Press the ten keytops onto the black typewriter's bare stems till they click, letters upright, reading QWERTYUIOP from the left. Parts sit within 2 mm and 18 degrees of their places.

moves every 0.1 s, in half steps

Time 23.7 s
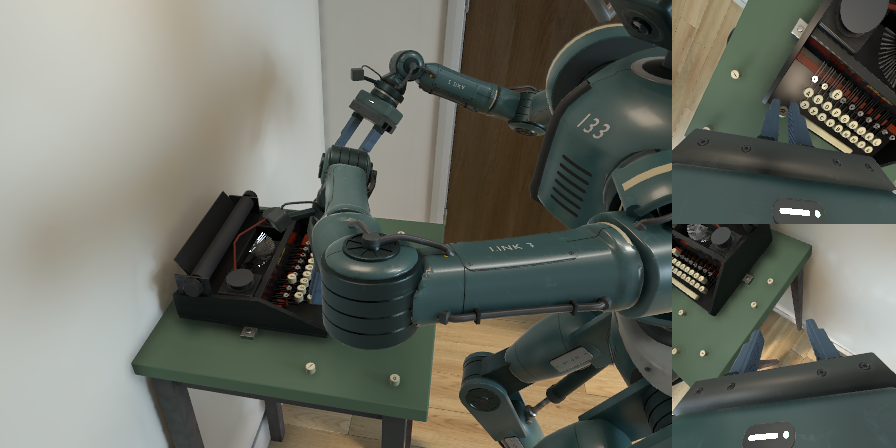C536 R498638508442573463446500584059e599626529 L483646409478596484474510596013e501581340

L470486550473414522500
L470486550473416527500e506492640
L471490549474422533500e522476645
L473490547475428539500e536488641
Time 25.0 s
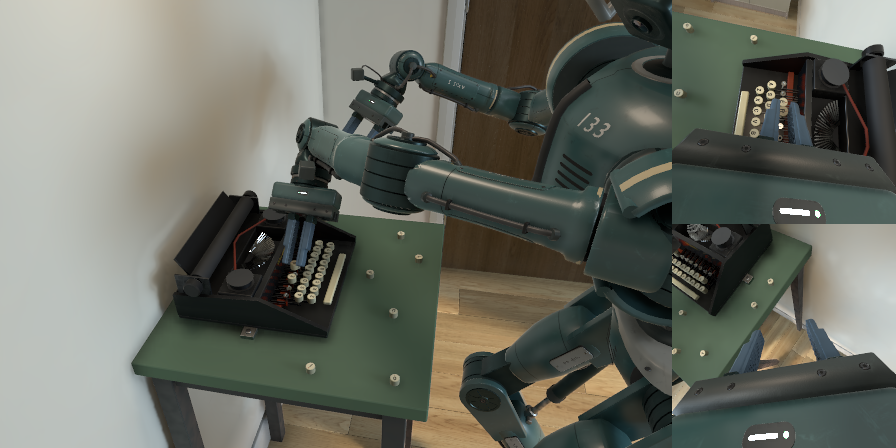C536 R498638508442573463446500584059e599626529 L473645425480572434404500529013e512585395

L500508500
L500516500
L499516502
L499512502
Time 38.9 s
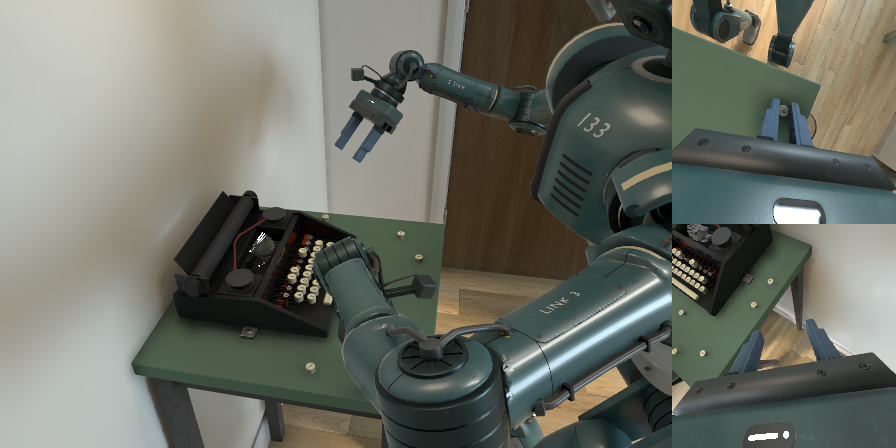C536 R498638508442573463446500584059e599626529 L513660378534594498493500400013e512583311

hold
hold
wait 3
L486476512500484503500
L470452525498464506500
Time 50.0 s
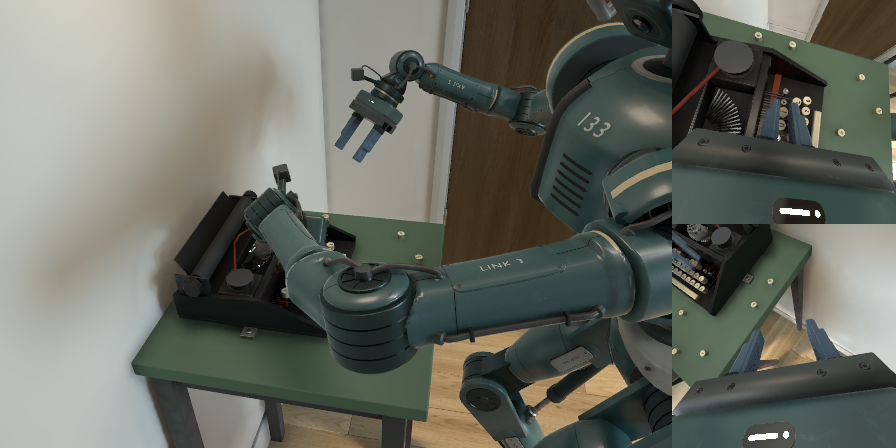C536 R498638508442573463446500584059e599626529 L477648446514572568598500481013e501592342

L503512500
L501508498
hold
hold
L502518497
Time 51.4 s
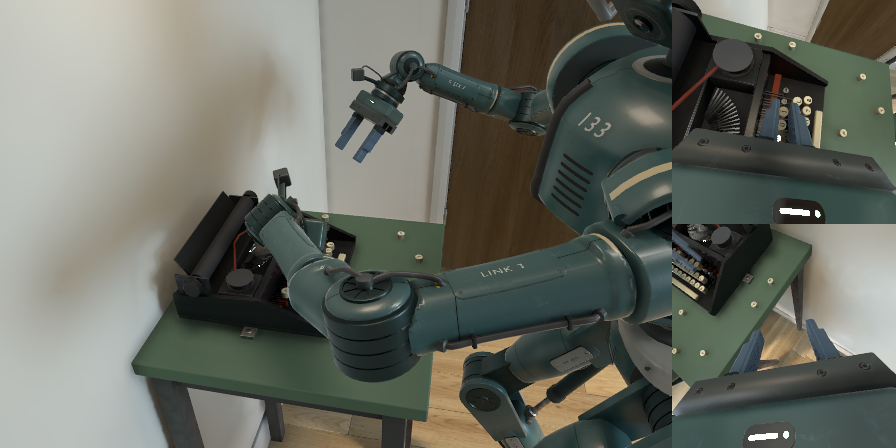C536 R498639508442573463446500584059e599626529 L477649445514571569598500480018e501594342

hold
L500496500
hold
hold
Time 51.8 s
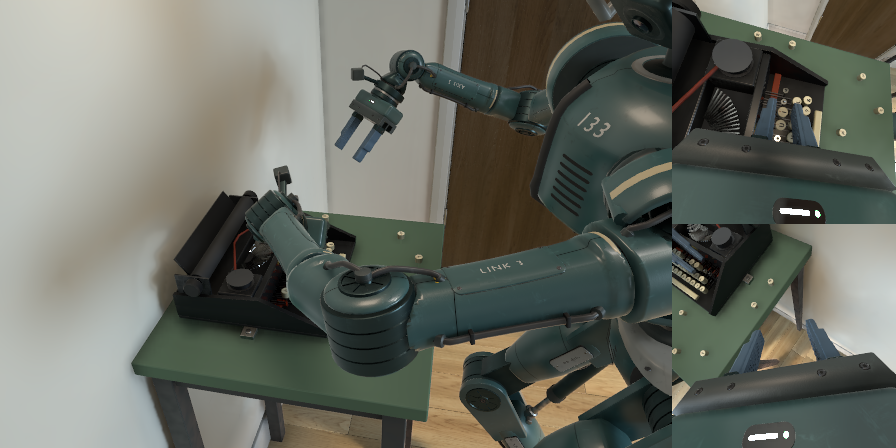C536 R498638508442573463446500584059e599626529 L477648446514572568598500480022e501593342

hold
R478508483501514498467 L500474500
R456516462501528496500 L501448496500498500538
R442520451501536496500e472512490 L498440468496486499500e503444461
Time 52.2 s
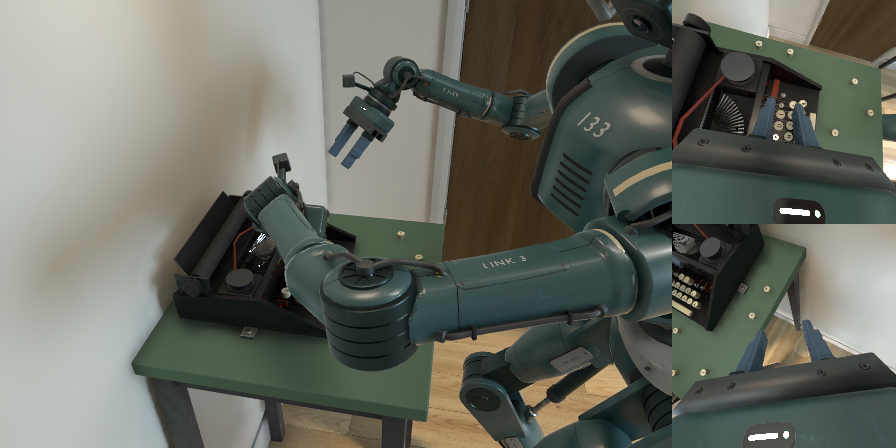C536 R493640505440574470455500589050e595628528 L477642446513572568598500481025e501589341

R435522446502540497500e436534462 L497448436493472499500e512432433
R434522442503542500500e423552439 L498460412494464501500e526436413
R432522441502542501500 L500478400496464499500e535450408
R434524445500544503500 L501484396496466499500
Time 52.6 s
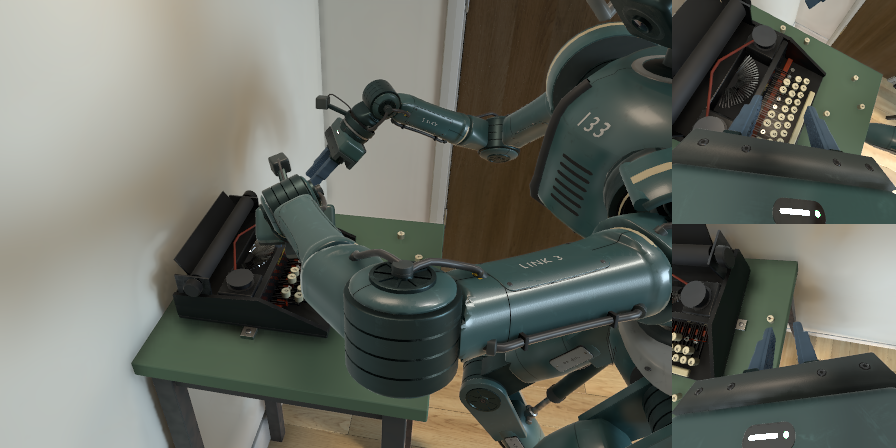C536 R477645491434574493489500599026e580636517 L477633425495575566600500508060e506576324

R437526447501542506500 L501488396496466499500
R453526460501534506500 L499490395497464500500
R469524475502524504500e473512466 L499492395499464502500
R486516489500512503500e489502488 L501492396500464500500
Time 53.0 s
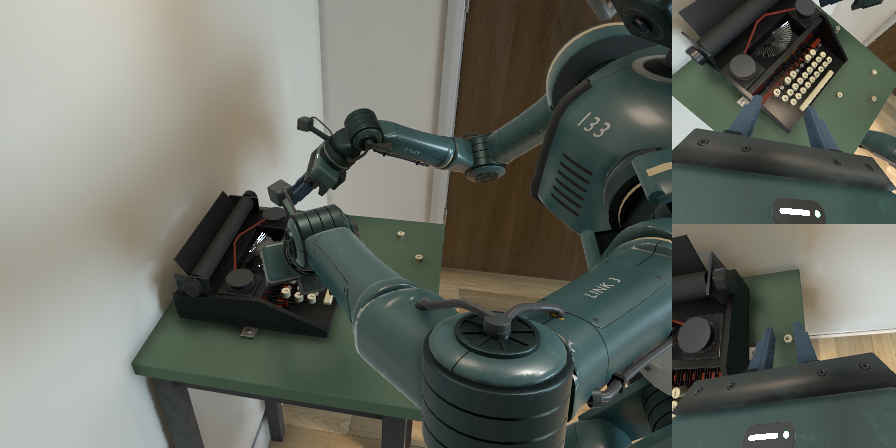C536 R468651484432572509512499599026e569640505 L477631402477575562594500534060e518571305

R497506498499504502500 L501490396500464500500
L499490395502464501500
L501492393503466502500
L501492393505466504500
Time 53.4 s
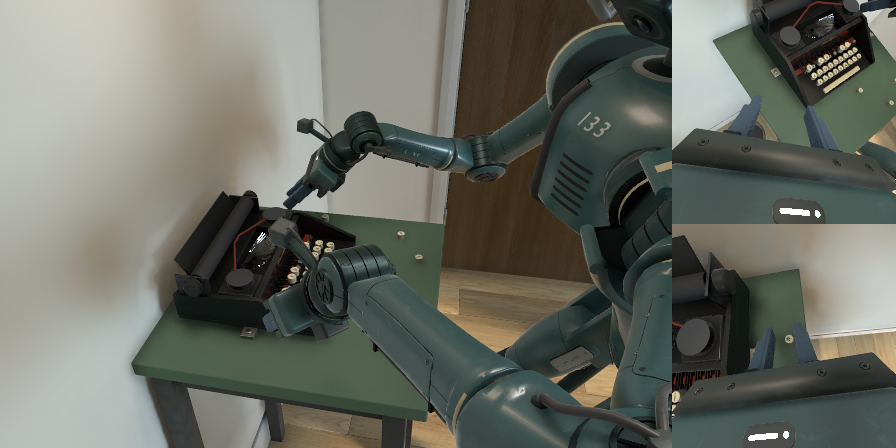C536 R468651484431572509513500599026e569640505 L477629379461574555582500558060e535575288

L500490398505466504500
L500492416503472502500
L500494442503480502500
L499498469502490501500
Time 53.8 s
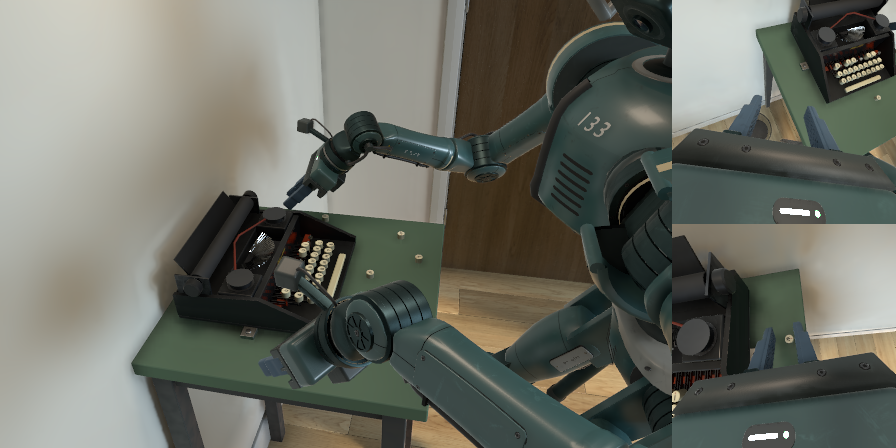C536 R468651484431572509513500599026e569640505 L477627363449571549569500572060e552582279

hold
hold
hold
hold
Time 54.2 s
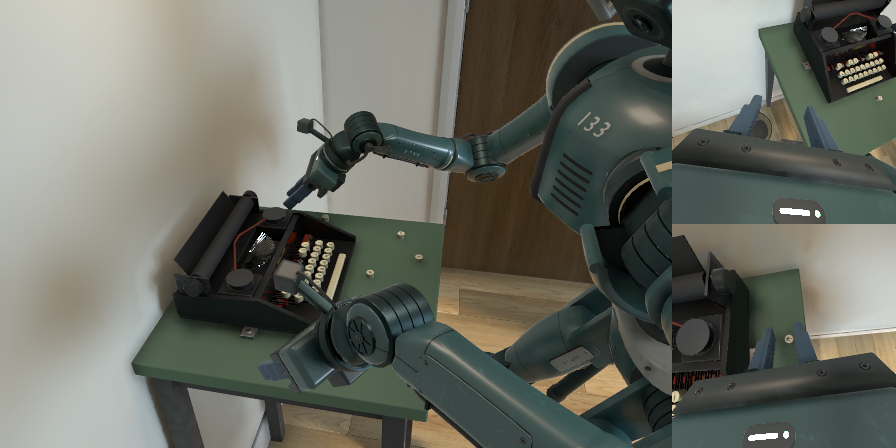C536 R468651484431572509513500599026e569640505 L477627362449571549569500572060e554582279

R499514502500504500500e501496508
R499530504500508500500e504492514
R501534506500508500500e507498508
R502528504
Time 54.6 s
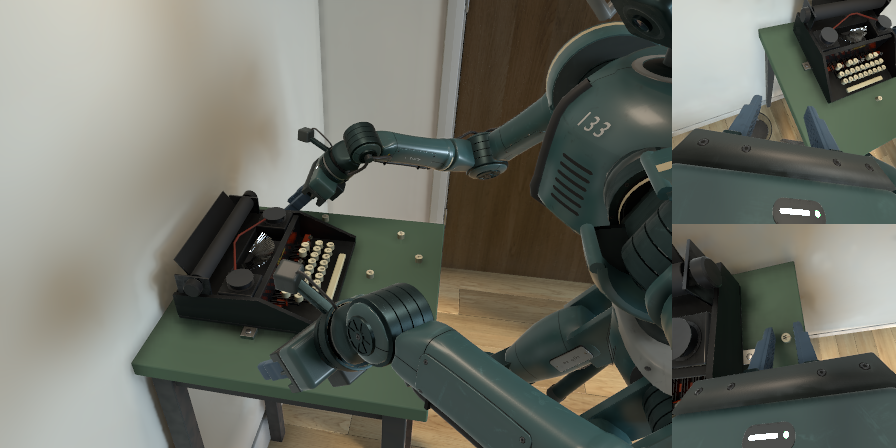C536 R468657484432572512517500599026e570640507 L477627362449571549569500572060e553582279

R500522503
R499512502
R500506500
hold
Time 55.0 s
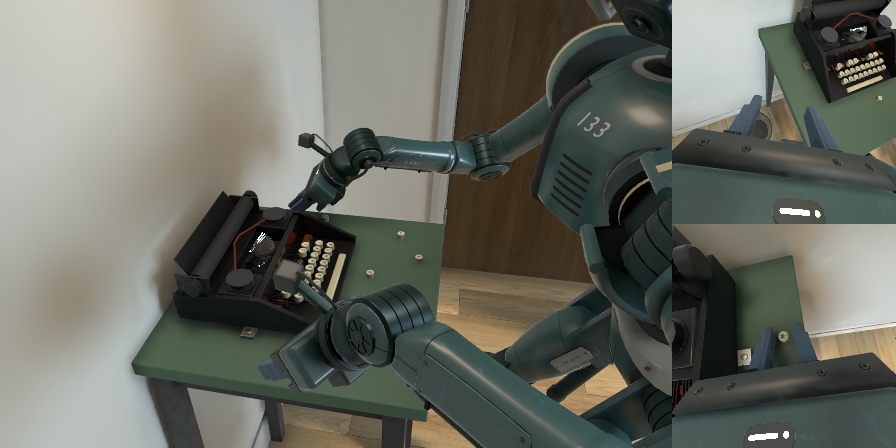C536 R468659485432572512517500599026e571640507 L477627362449571549569500572060e553582279

hold
R500500500500500500473
hold
hold
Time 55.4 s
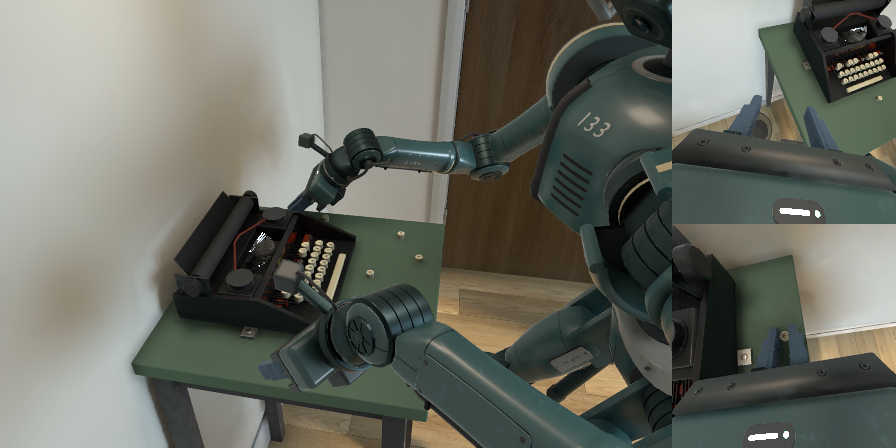C536 R468659485432572512517500599013e571641507 L477627362449571549569500572060e553582279

hold
hold
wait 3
R501468496502488494500
R502436491503474490500
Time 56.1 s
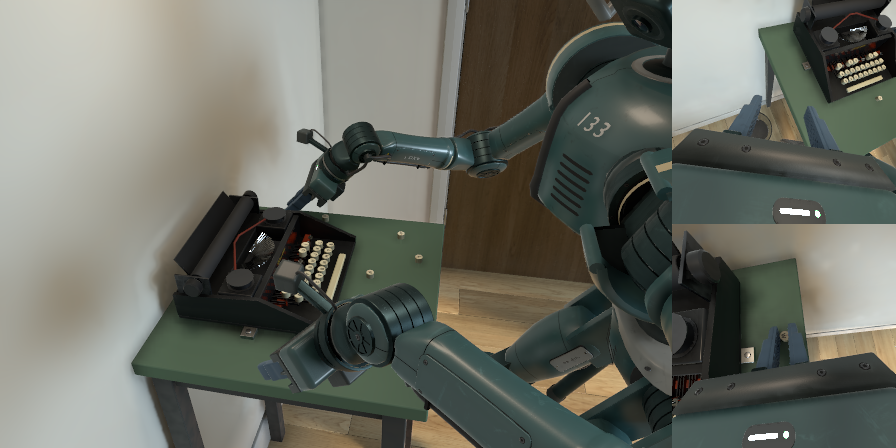C536 R468654484433574508511499599013e570639507 L477627362449571549569500572060e553582279

R503418480503460487500
R504416463502450484500
R504428437502446484500
R504450414500444487500
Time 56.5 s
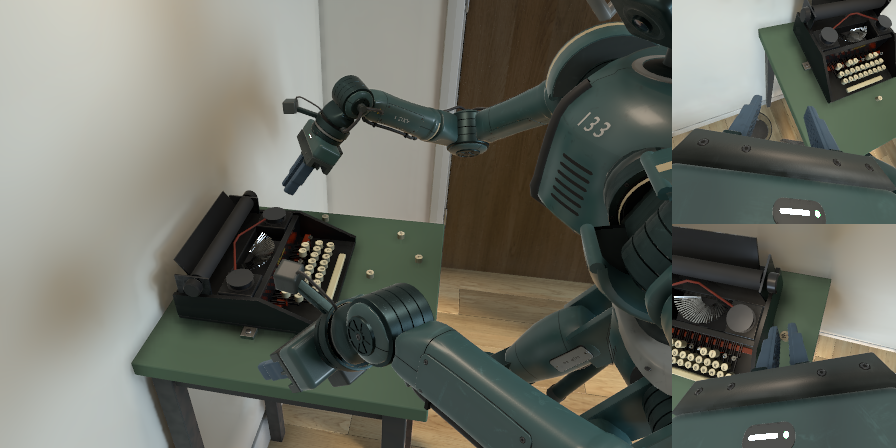C536 R469638473443581486473498596013e561629512 L477627362449571549569500572060e553582279

R506474400499444492500
R508488394498444493500
R507500391495444496500
R506508393494444498500
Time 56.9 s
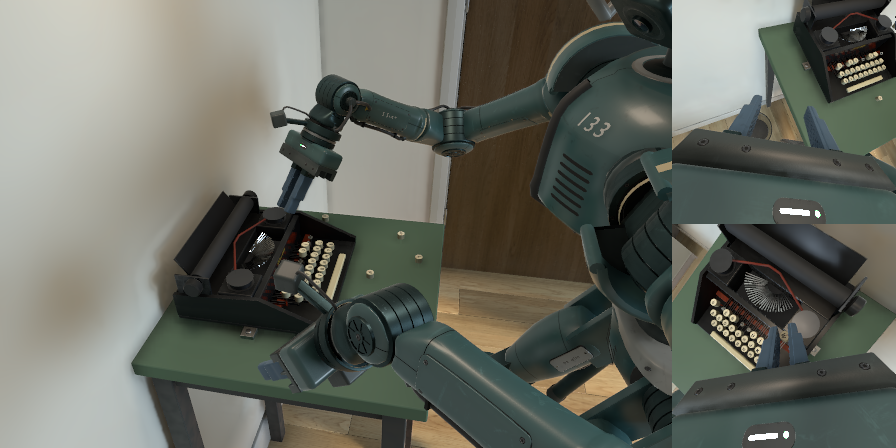C536 R470636450457582462435501576013e551625506 L477627362449571549569500572060e553582279

R508514394493444502500
R508514394491444505500e473508450
R508518397488444506500e475510444
R507520401487446507500
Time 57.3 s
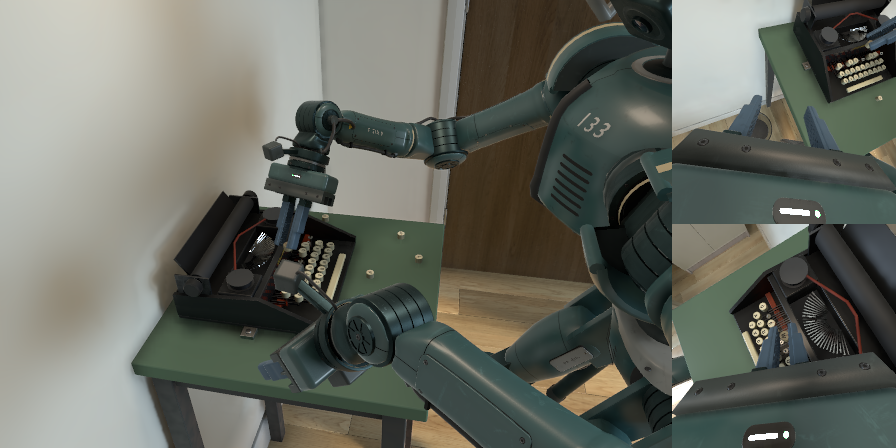C536 R472640427475577441409503542013e545626495 L477627362449571549569500572060e553582279

R507522421488456508500
R505524445491468508500
R502520471493480505500
R502514488496490502500
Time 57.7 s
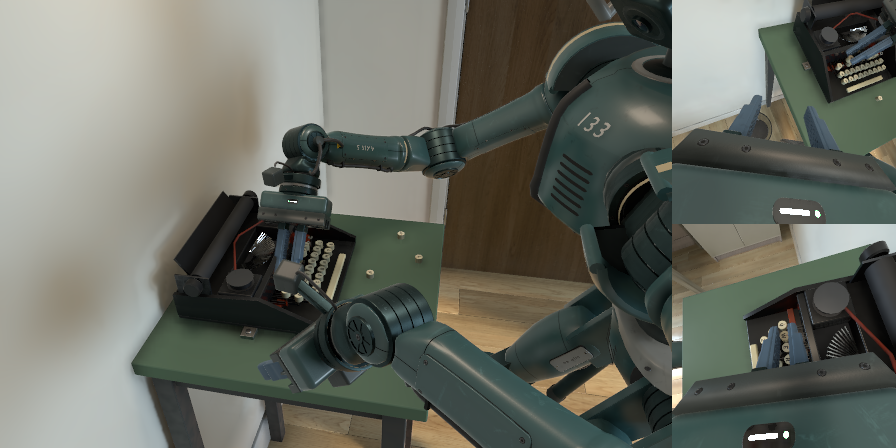C536 R472644417486572432402501522013e543627488 L477627362449571549569500572060e553582279

hold
hold
hold
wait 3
R501508498
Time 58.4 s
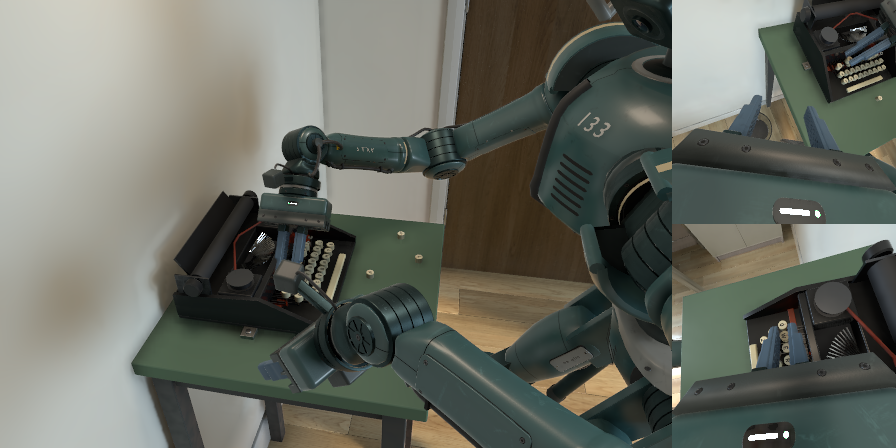C536 R472645417486572432402501521013e543628488 L477627362449571549569500572060e553582279

R502516494
R501516496
R501512498
R502512501
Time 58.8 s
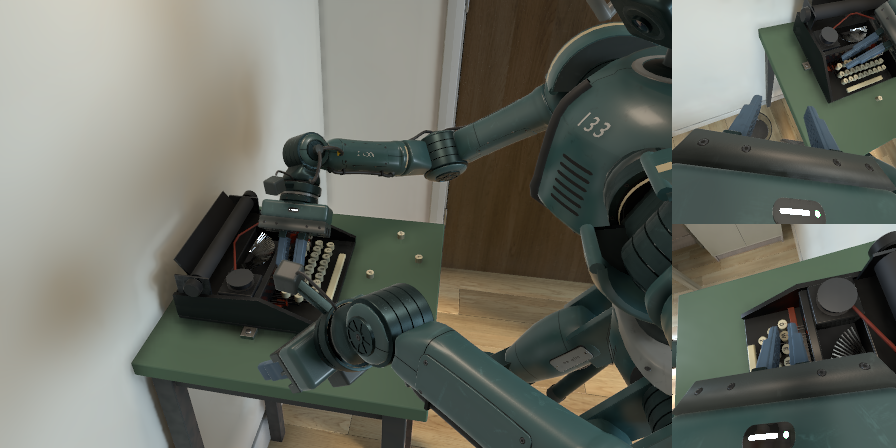C536 R473647416486572432402501521013e544629487 L477627362449571549569500572060e553582279

R502512501
hold
R502510501
hold
hold
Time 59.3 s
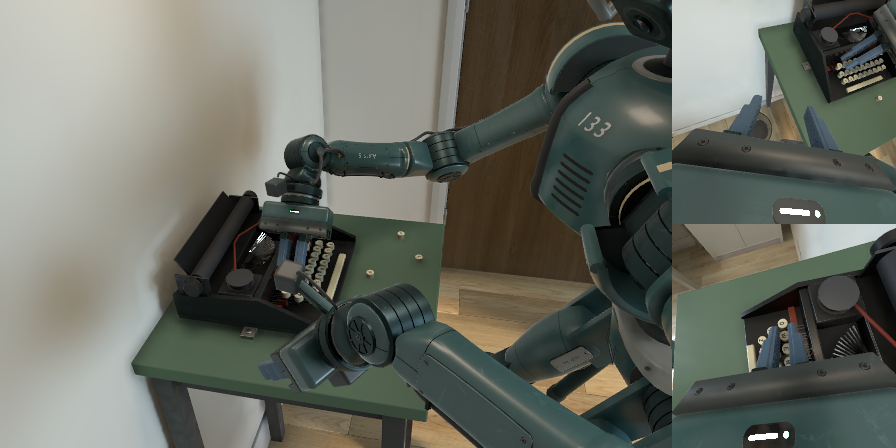C536 R473648416485571431402500521013e544629487 L477627362449571549569500572060e553582279

R503520502
R505532504
R506542505
R508548506
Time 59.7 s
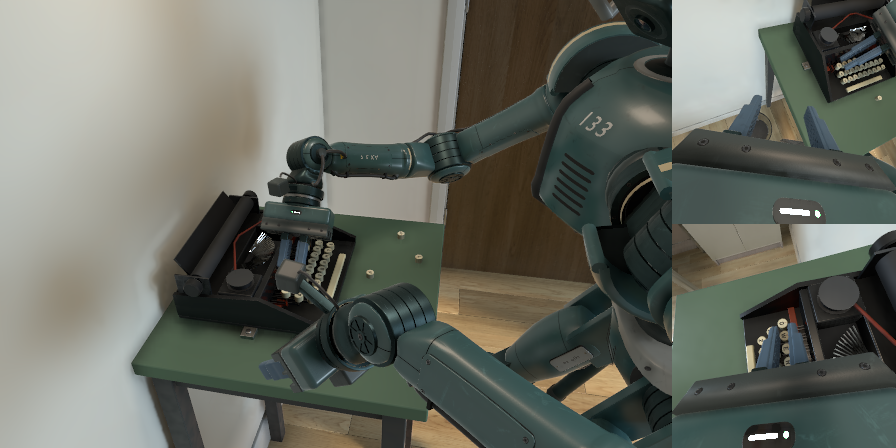C536 R473648416484570430402499521013e545630488 L477627362449571549569500572060e553582279

R508550506
hold
hold
hold
R503524502
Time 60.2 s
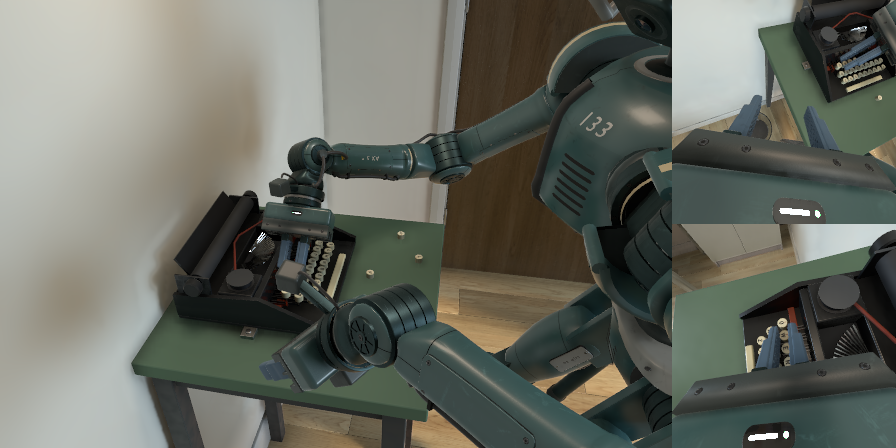C536 R473649416483569429402498521013e546631488 L477627362449571549569500572060e553582279

R500504500509500492510
R500500500508500493509
R500498500
hold
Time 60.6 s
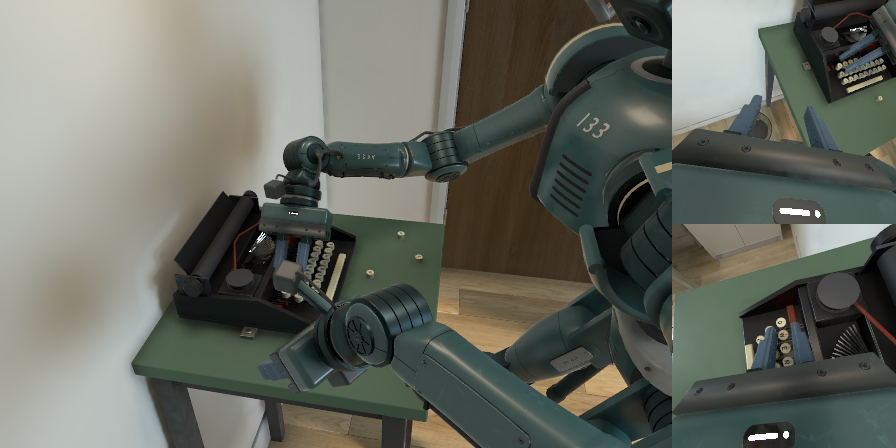C536 R473649416486572432402501522021e544629488 L477627362449571549569500572060e553583279

R503498500500498500500
hold
hold
hold
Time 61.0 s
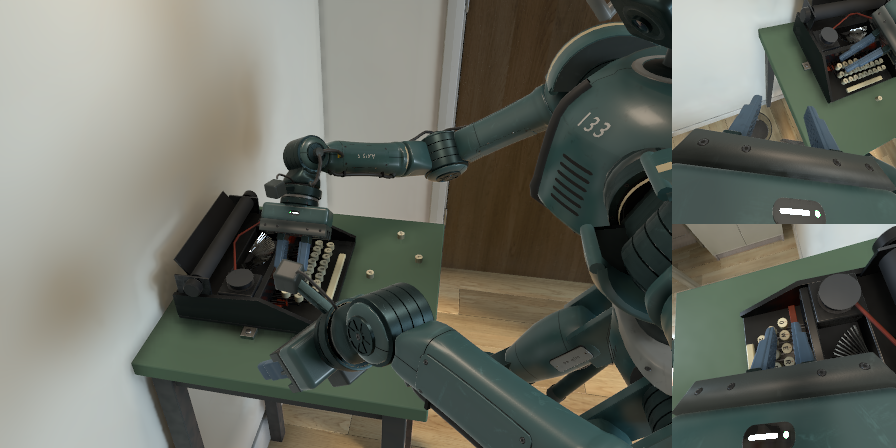C536 R473649416486572432402501521022e544629488 L477627362449571549569500572060e553582279

R500474500
R506450502500500500505e492488501
R539460518502492501500
R575486537501482498500
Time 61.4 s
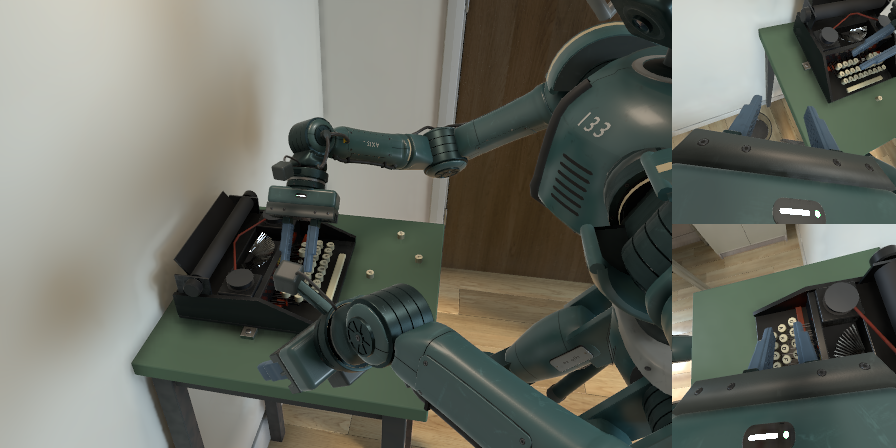C536 R476642417487572432402500519027e544628490 L477627362449571549569500572060e553582279

R594504546501478498500
R598510547500478500500
R599512548500478500500
R601514550500478497500e564522551
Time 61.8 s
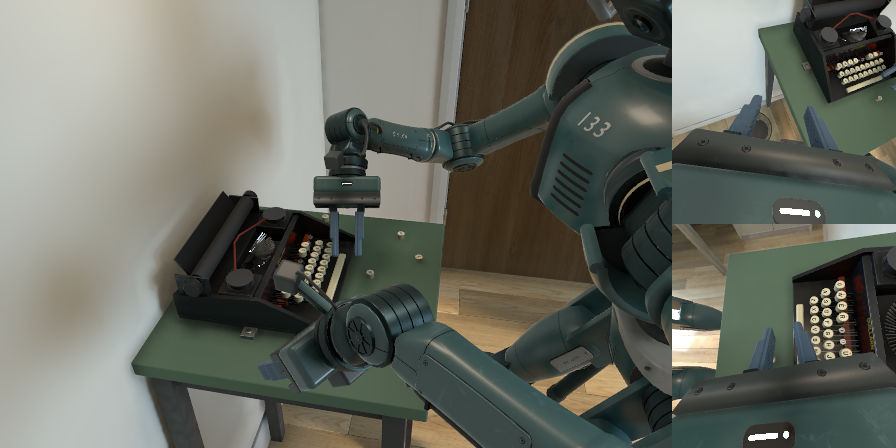C536 R500643429499573432400500501027e556633502 L477627362449571549569500572060e553582279

R599516548500478497500
R598516550498478499500
R598518550498478499500
R595520547498478499500
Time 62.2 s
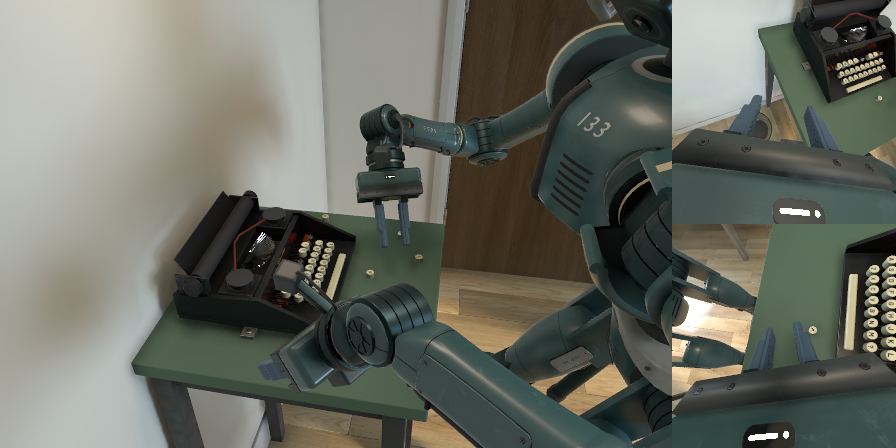C536 R521647440510573432401500486027e571635513 L477627362449571549569500572060e553582279

R575522537498482499500
R551522525498486499500
R526514513498492499500
hold
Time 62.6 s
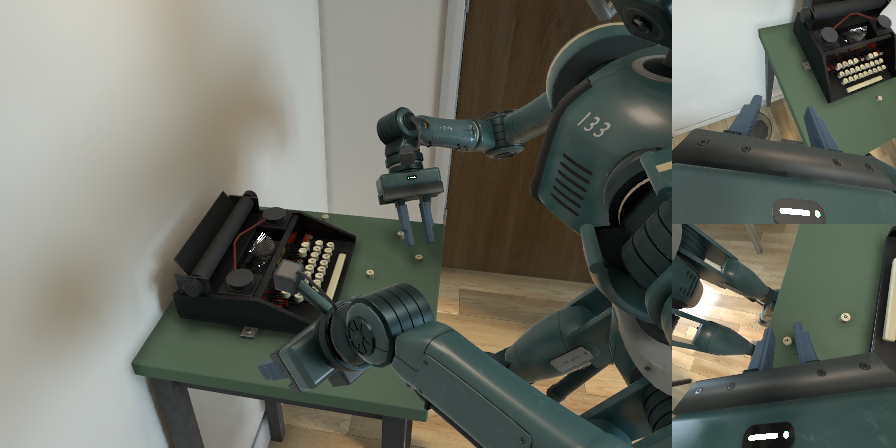C536 R530650444516572432403500478027e581635519 L477627362449571549569500572060e553582279

R502502501
hold
hold
hold
R500518500500498500500
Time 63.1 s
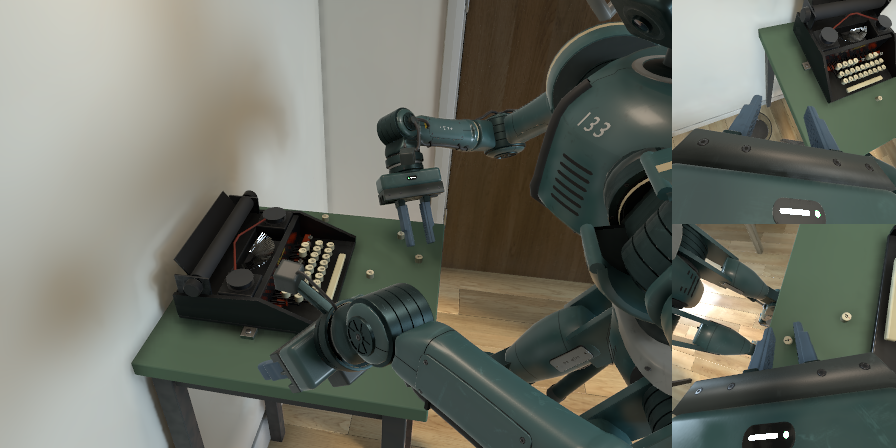C536 R530650444516572432403500477027e582634519 L477627362449571549569500572060e553582279

R502534501
R502536501500498500500
R500530503500498500500
R500522503
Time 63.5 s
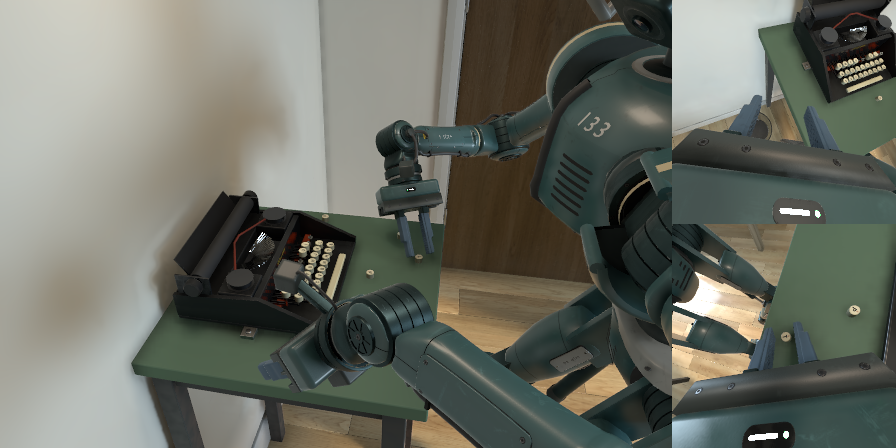C536 R531657445517572432403500476027e584636518 L477627362449571549569500572060e553582279

R502514501
R500508500
hold
hold
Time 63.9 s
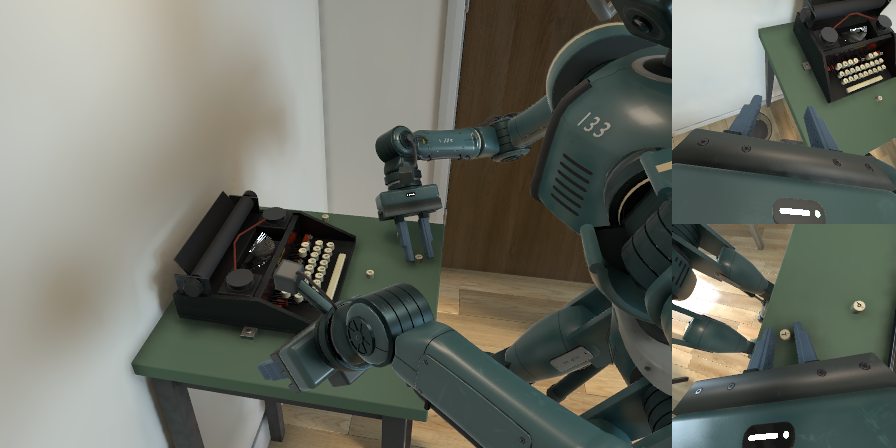C536 R531659445517572433403500476027e584636518 L477627362449571549569500572060e553582279

R500498500500500500473
hold
hold
hold
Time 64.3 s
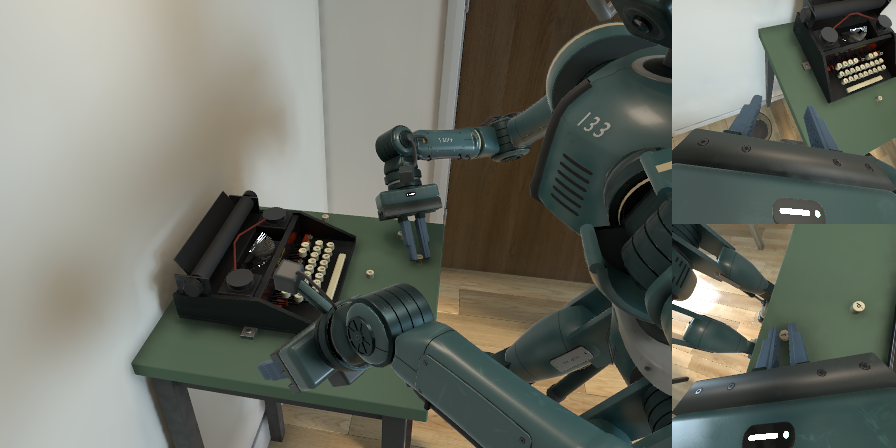C536 R531659445517572433403500476013e584636518 L477627362449571549569500572060e553582279

hold
hold
R482476494502504501500
R462452487502512501500
R434450481500518500500e443500475
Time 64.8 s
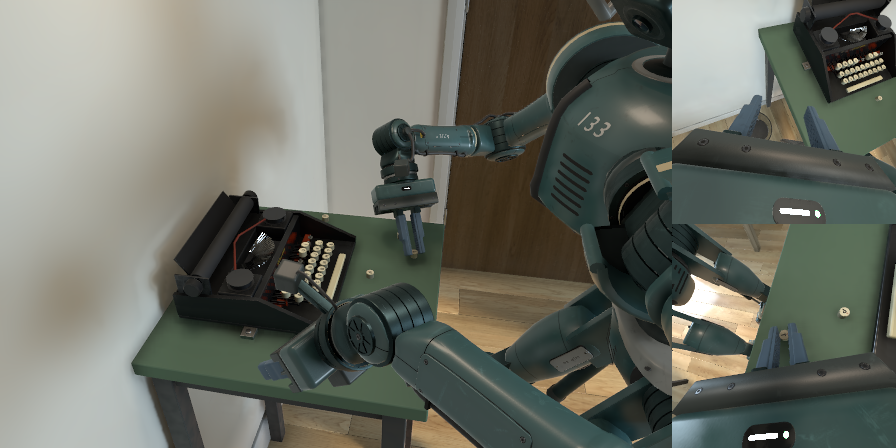C536 R527654443514572433402500480013e580636517 L477627362449571549569500572060e553582279

R413460474500520500500e430500462
R401466470502522501500e426494459
R400472469502524501500
R398478470500524500500
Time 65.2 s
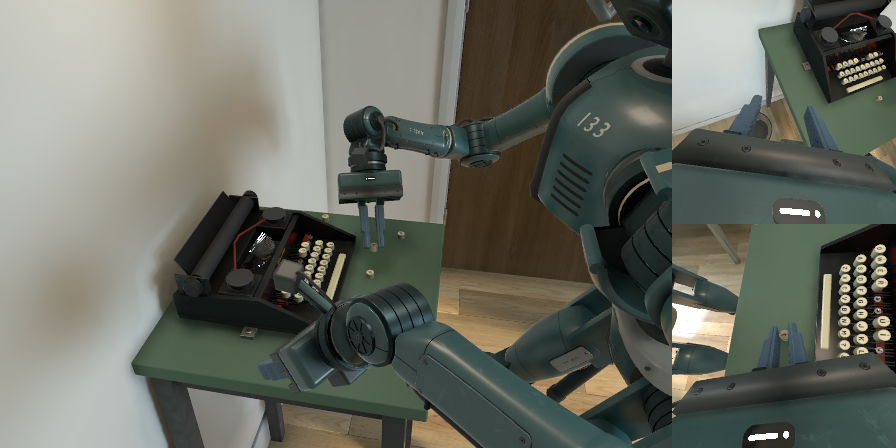C536 R506646437504573431400501495013e564634509 L477627362449571549569500572060e553582279

R397480472500524500500
R398482470499524502500
R401486470500522503500
R416496477500520503500
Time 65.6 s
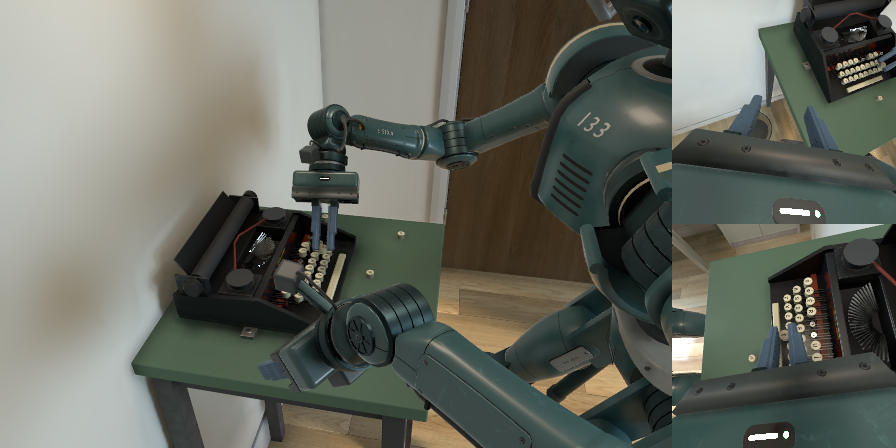C536 R487643432494572431401501510013e551630500 L477627362449571549569500572060e553582279

R438508484499516502500
R465512493499510502500
R487512497
R497508500500502500500
